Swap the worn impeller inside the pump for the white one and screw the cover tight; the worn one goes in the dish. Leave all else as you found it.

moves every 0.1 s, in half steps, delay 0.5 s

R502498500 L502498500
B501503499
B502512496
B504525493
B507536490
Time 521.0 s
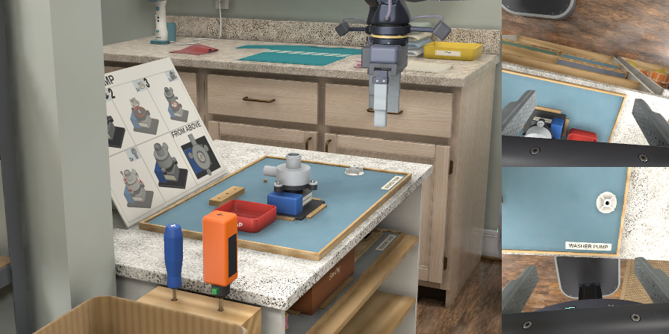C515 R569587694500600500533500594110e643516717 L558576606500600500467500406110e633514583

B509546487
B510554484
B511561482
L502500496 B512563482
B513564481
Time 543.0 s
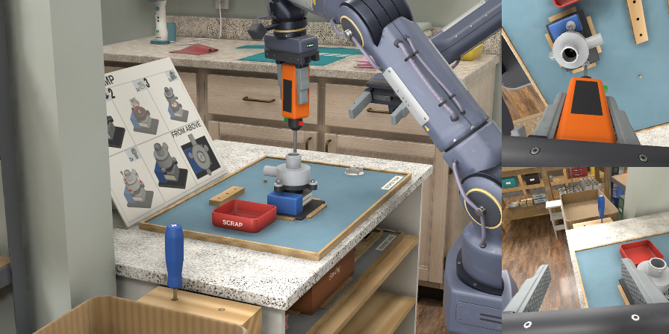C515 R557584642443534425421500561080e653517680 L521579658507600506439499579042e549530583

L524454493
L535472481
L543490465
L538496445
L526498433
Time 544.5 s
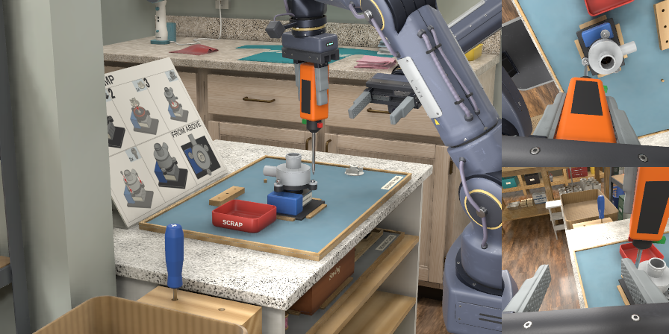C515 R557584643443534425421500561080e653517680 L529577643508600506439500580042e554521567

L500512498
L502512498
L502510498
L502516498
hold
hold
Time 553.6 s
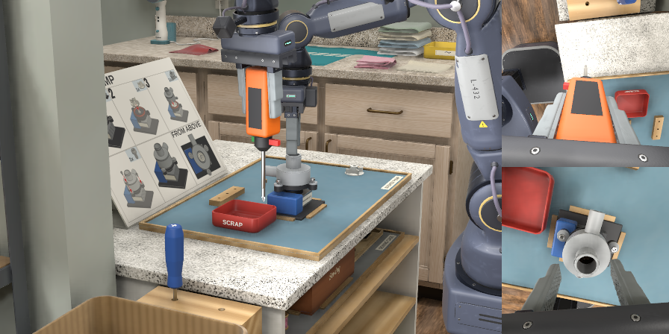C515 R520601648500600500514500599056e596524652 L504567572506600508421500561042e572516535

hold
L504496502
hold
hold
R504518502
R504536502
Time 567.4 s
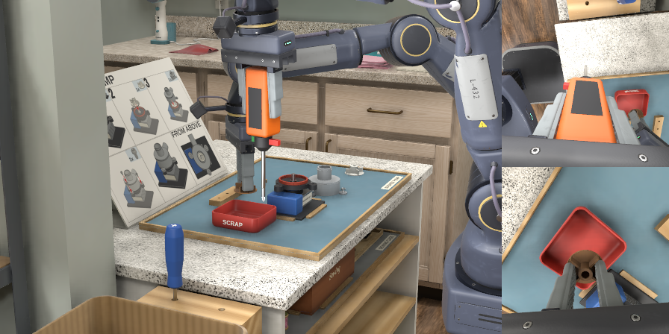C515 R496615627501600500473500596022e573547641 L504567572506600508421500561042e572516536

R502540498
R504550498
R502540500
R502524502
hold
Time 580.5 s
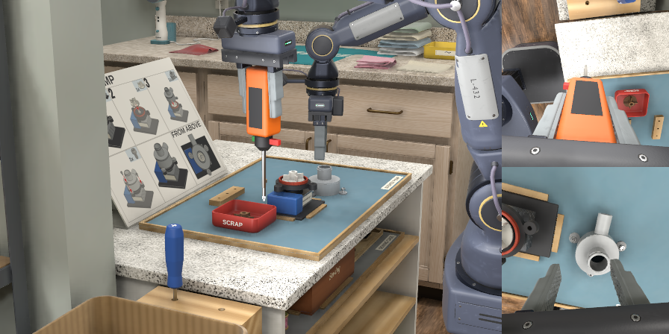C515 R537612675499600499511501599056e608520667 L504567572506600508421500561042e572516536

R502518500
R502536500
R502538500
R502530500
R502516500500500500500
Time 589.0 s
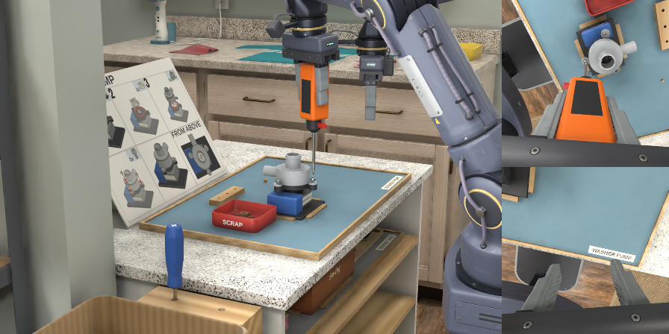C515 R562592680500600500516500599056e637513669 L529576643507600505439500579042e555521568

hold
L500502498
L500508496
L500512496
L502510498502498500500
L502510498
L500514498
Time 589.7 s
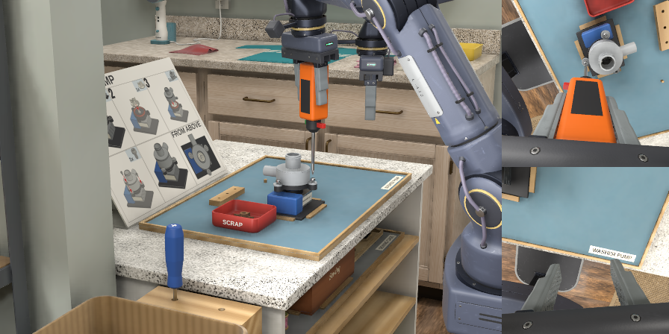C515 R562591680500600500516500599056e637513669 L529576643507600505439500579042e555521567

R500500500 L500518498
L500522500
L500524500
hold
hold
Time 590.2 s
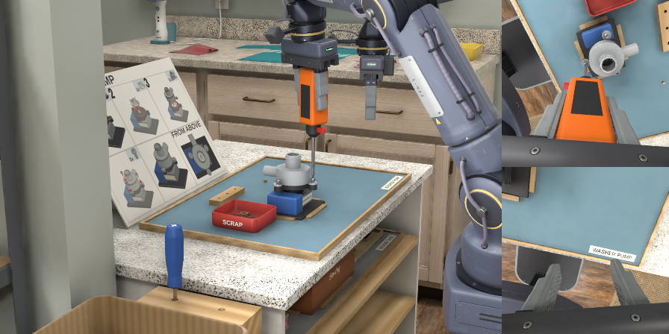C515 R562591680500600500516500599056e637513669 L529579642508599507439500579042e555521566

hold
hold
hold
hold
hold
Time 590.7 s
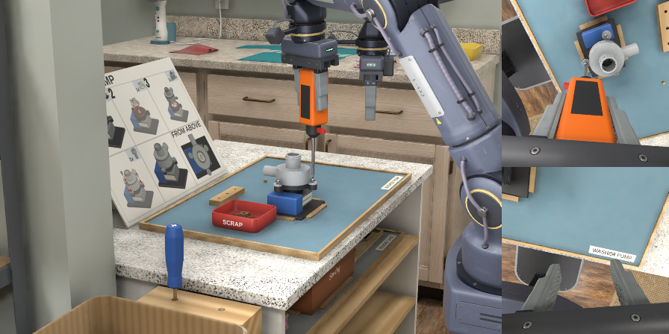C515 R562592680500600500516500599056e636513669 L529579642508599507439500579042e555521567

hold
hold
hold
hold
hold
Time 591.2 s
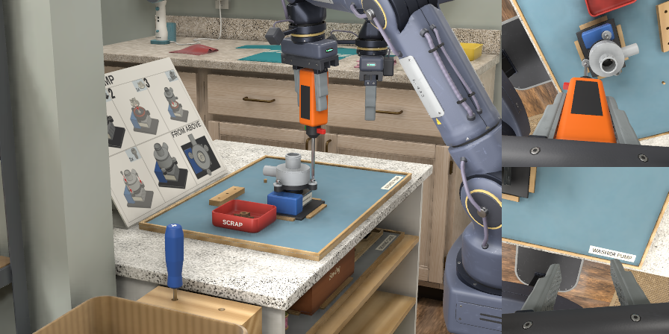C515 R562592680500600500516500599056e636513669 L529579642508599507439500579042e555521567

hold
hold
hold
hold
hold
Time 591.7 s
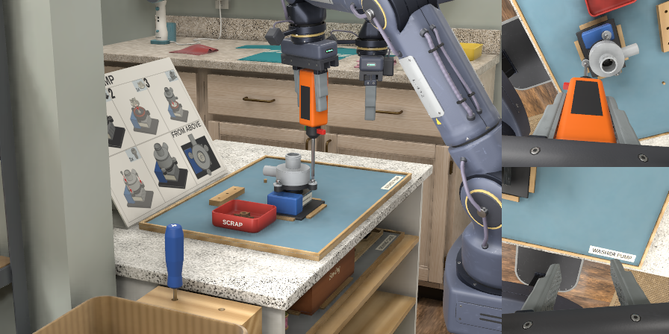C515 R562591680500600500516500599056e636513669 L529579642508599507439500579042e555521567

hold
hold
hold
hold
hold
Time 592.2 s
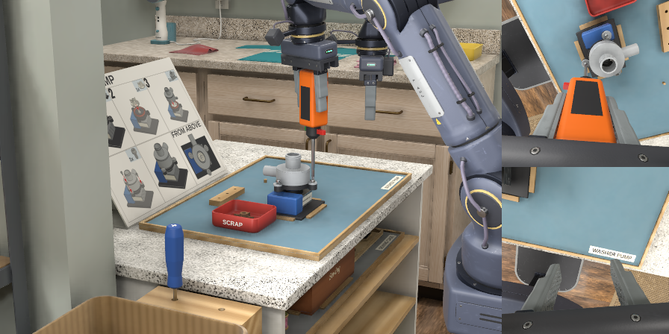C515 R562591680500600500516500599056e636513669 L529579642508599507439500579042e554521567

hold
hold
hold
hold
hold
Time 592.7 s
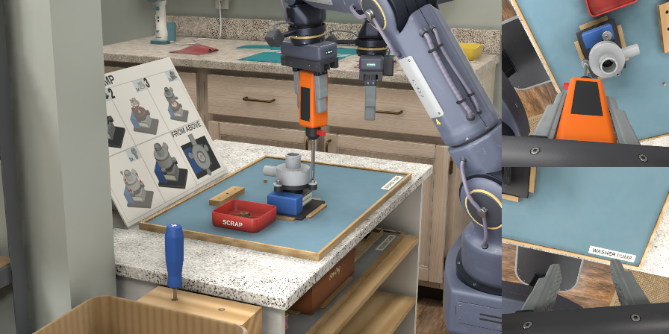C515 R562591680500600500516500599056e636513669 L529580643508599506438500578042e554521567

L502514498500506502500
hold
L502514498500504502500
L502514498500492502500
L502514498500484502500
L500514498498486502500
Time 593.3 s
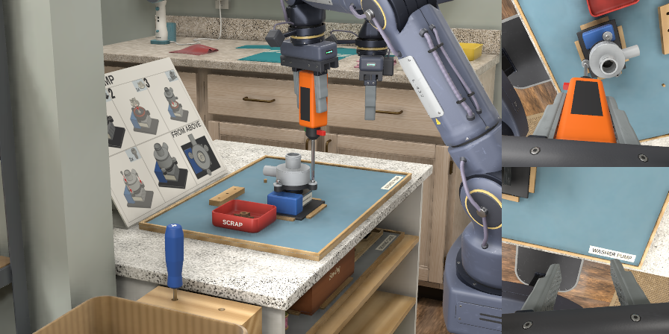C515 R562591680500600500516500599056e637513669 L529580643508599506437500578042e554521567

hold
hold
L500508498
L500482498
L502454500
L506442504500502502500
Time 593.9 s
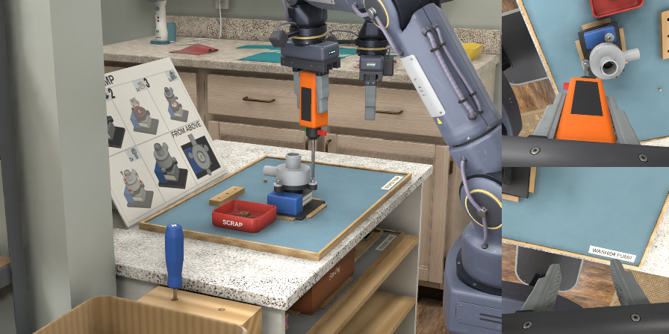C515 R562591680500600500516500599056e636513669 L529580642507599507431500573042e555521566

L510454514
L509474532500506500500
L501490548500508500500
L482498559500510500500
L464500559502510500500
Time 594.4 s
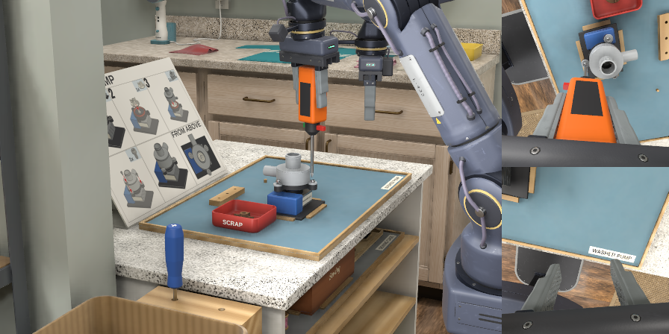C515 R562592680500600500516500599056e637513669 L528576643507600506431500572042e556521567

L461504537502508500500
L468512515502506500500
L480524501
L492534498
L500522498
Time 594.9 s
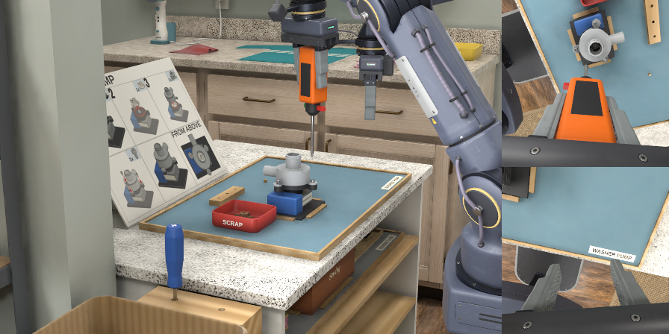C515 R562591680500600500516500599056e637513669 L528570652507600506435500576042e554524578

hold
L502498496500500500500
hold
L502498498
L502502500
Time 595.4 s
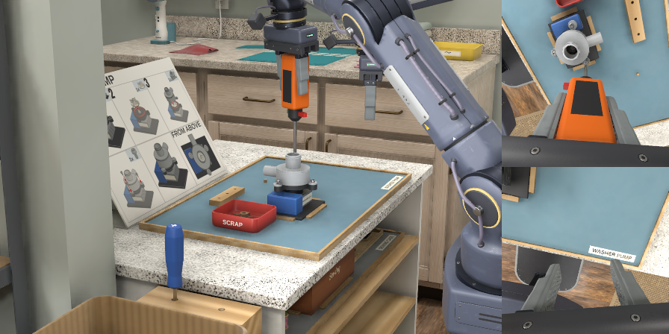C515 R562591680500600500516500599056e637513669 L521575658507600506439500579042e550529584

L502508498
L500510498
L500510498
L502510498
L502514498
L502518500
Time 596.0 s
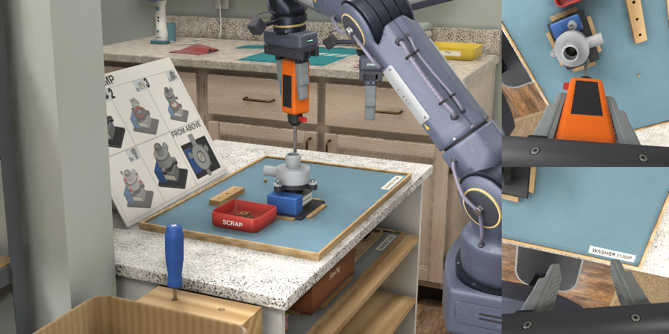C515 R562591680500600500516500599056e637513669 L521577658507600506439500579042e550529584

L500522500
L500524500
hold
hold
hold
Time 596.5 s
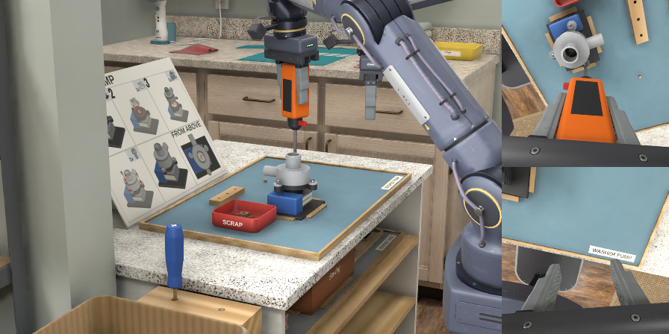C515 R562591680500600500516500599056e637513669 L521579658507600507439499579042e549529583

hold
hold
hold
hold
hold
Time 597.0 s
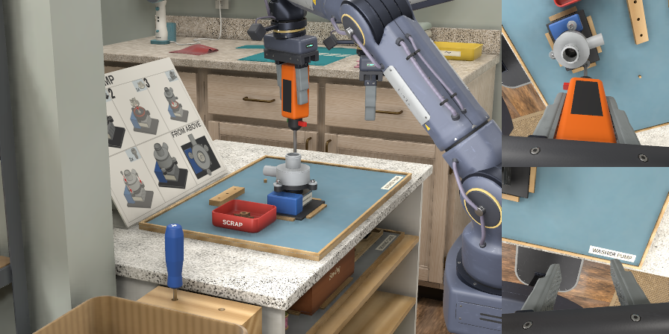C515 R562592680500600500516500599056e636513669 L521579658508599507439499579042e549529583

hold
hold
hold
hold
hold
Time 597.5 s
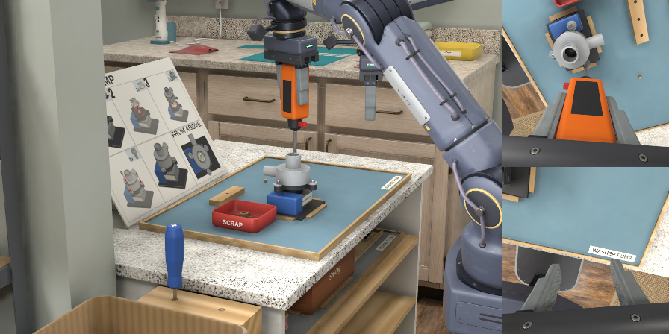C515 R562592680500600500516500599056e636513669 L521579658508599507439500579042e549529583

hold
hold
hold
hold
hold
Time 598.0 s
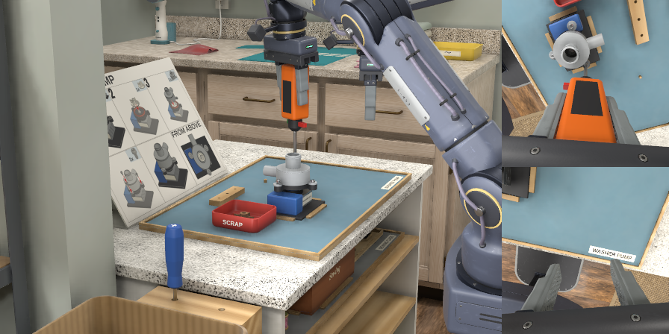C515 R562591680500600500516500599056e636513669 L521579658508599506439500579042e549529583

hold
hold
hold
hold
hold
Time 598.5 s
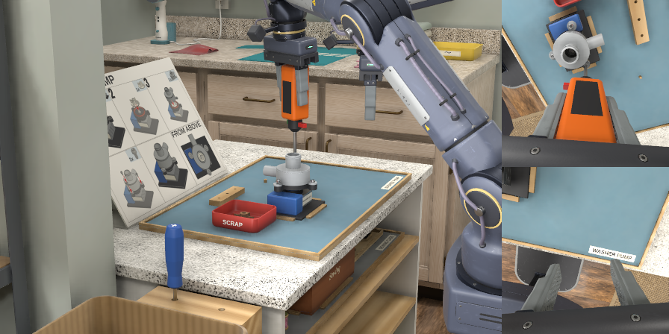C515 R562591680500600500516500599056e636513669 L521580658508599506439500579042e549530583

hold
hold
hold
hold
hold
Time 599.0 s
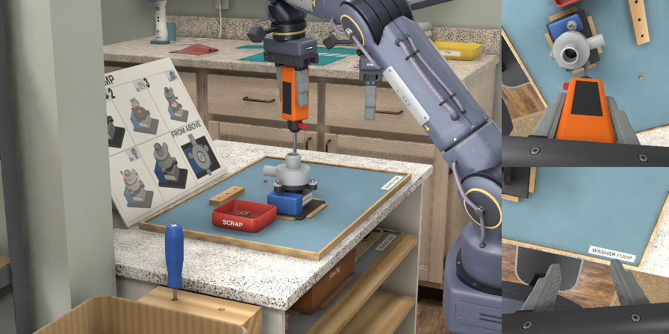C515 R562591680500600500516500599056e637513669 L521580658508599506438500579042e549530583

hold
hold
hold
hold
hold
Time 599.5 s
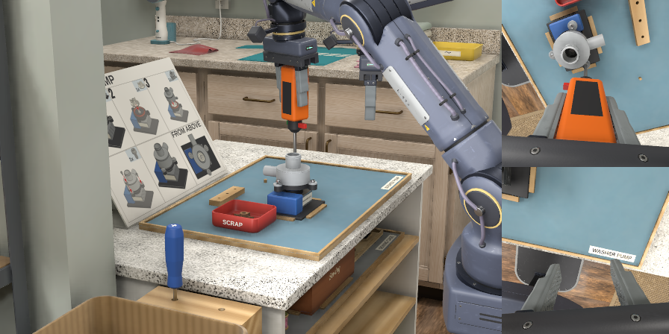C515 R562591680500600500516500599056e637513669 L521580658508599506437500578042e549530583

hold
L502514500498494502500
L502514500498484502500
L502514498500486500500
L500514498
L500514498500498500500
hold
L502508500
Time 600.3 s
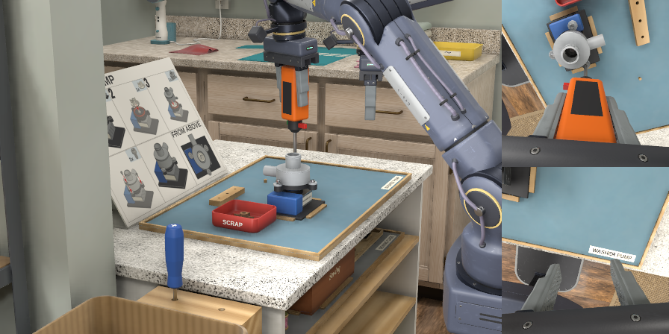C515 R562591680500600500516500599056e637513669 L521580658507600506436500577042e549529583

L502480500
L500450500
L492440500
L480456497500502500500
L457478481500506500500
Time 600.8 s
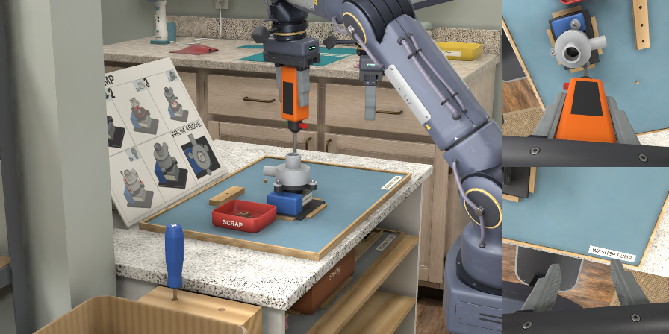C515 R562591680500600500516500599056e637513669 L521580658507599507431500573042e550529583

L445494464500508500500
L454498437500510500500
L476498423500510500500
L502498434500508502500
L517506454500506500500
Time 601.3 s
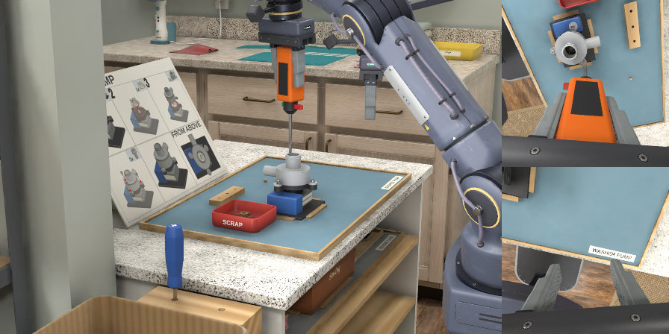C515 R562591680500600500516500599056e637513669 L517570658507600507432500573042e550530586

L517524475500504500500
L510536490
L504526498
L502508498
hold
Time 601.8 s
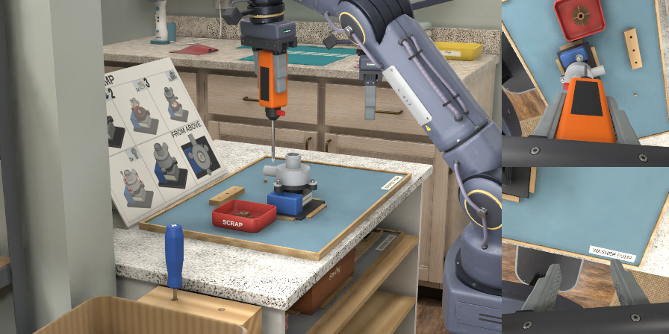C515 R562591680500600500516500599056e637513669 L511571642507600506438500579042e548527573

hold
L502502500
L502506500
L502510498
L502510498
